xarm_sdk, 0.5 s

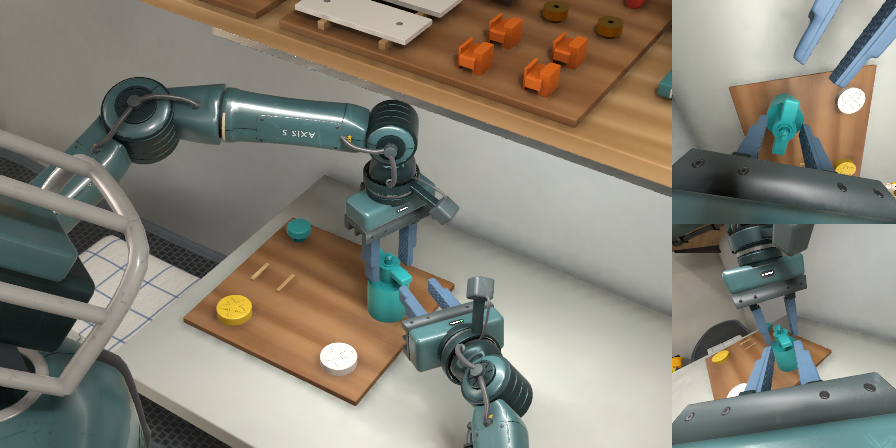R 550 -2 111, 29 94 -17, 96 -29 1, 29. L 568 83 92, 0 0 -100, -100 3 0, 45. Base. Camera -102 -718 1007, 46 63 -63, 80 -60 -1
right.set_servo_cartesian([549.8, -2.3, 110.6, 176.4, -80.2, 76.6])
right.set_gripper_position(220)
left.set_servo_cartesian([568.5, 82.9, 92.2, 180.0, 0.2, -91.8])
left.set_gripper_position(345)
base.move(0.0, 0.0, 0.0)

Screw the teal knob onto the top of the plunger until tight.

right.set_servo_cartesian([549.9, -2.3, 110.3, 176.4, -80.2, 76.6])
left.set_servo_cartesian([566.2, 144.2, 131.1, 180.1, 0.3, -73.3])
left.set_gripper_position(389)
